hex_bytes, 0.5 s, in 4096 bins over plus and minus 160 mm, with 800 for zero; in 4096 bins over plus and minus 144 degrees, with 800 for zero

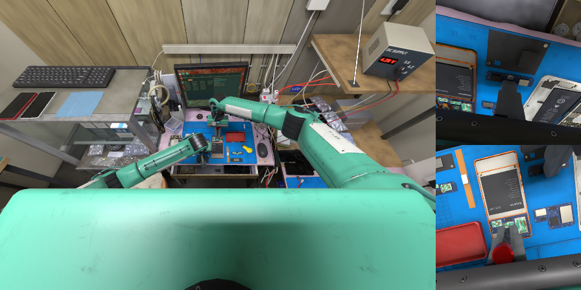R -2 709 475, -2 97 -25, -100 -1 3, 6. L -90 745 389, -2 95 32, -100 -1 -4, 0. Base. Head 0 60. Camera 766, 0 87 49, 100 0 0

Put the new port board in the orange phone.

800800800800800800FFE81B7F9803800800800E40800800800800800
